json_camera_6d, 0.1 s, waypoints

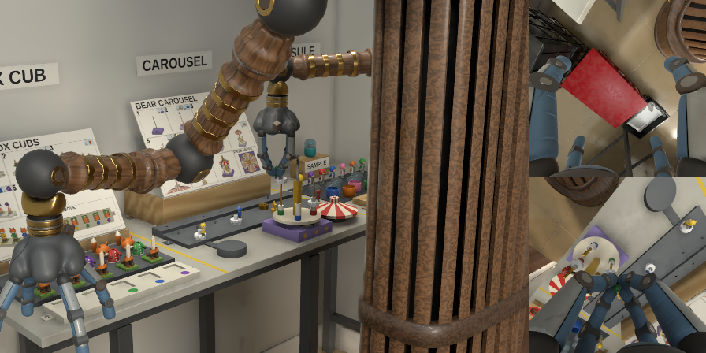R 31 -21 2058, -2 97 25, -69 -19 69, 11, tips 0 -16 179, 13 0 179, 1 15 179, -14 0 178. L -374 268 1288, 0 97 25, 76 -16 63, 195, tips 0 110 179, 110 0 179, 0 -110 179, -110 0 179. Base. Camera 1487, 0 -97 -25
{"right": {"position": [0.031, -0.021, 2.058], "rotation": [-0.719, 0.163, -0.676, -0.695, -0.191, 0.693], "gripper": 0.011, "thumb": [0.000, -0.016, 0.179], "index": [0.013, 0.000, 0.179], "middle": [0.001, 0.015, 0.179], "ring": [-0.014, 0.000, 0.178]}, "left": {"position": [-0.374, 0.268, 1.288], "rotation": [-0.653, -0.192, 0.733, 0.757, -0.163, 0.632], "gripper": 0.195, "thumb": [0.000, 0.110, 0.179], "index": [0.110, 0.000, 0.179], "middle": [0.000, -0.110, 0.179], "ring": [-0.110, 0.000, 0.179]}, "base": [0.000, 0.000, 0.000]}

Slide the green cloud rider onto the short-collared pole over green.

{"right": {"position": [0.031, -0.015, 2.059], "rotation": [-0.719, 0.163, -0.676, -0.695, -0.192, 0.693], "gripper": 0.000, "thumb": [0.000, -0.005, 0.173], "index": [-0.001, -0.001, 0.171], "middle": [0.000, -0.002, 0.170], "ring": [-0.001, 0.000, 0.170]}, "left": {"position": [-0.374, 0.269, 1.288], "rotation": [-0.653, -0.193, 0.732, 0.757, -0.163, 0.633], "gripper": 0.195, "thumb": [0.000, 0.110, 0.179], "index": [0.110, 0.000, 0.179], "middle": [0.000, -0.110, 0.179], "ring": [-0.110, 0.000, 0.179]}, "base": [0.000, 0.000, 0.000]}
